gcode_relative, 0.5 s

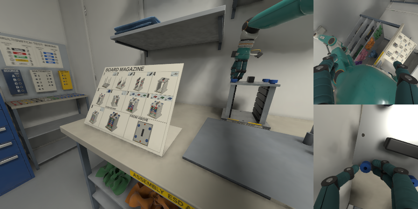R 283 -807 213, 14 -12 -98, -47 87 -17, 31, tips 0 -24 145, 12 23 147, -12 24 147. L 94 363 85, 40 -71 -58, 61 -27 75, 126, tips 0 75 145, 12 -74 147, -12 -74 147. Base. Head -46 16. Camera 173 -67 229, 67 -69 -28, -72 -70 0

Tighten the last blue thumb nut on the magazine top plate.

T1 G91 G1 X0.0 Y0.0 Z0.0 A0.6 B-0.6 C-4.4 S17.2
T1 M100 (thumb) 0.0 4.3 0.1
T1 M100 (index) 0.0 -8.7 0.4
T1 M100 (middle) 0.0 -8.7 0.0
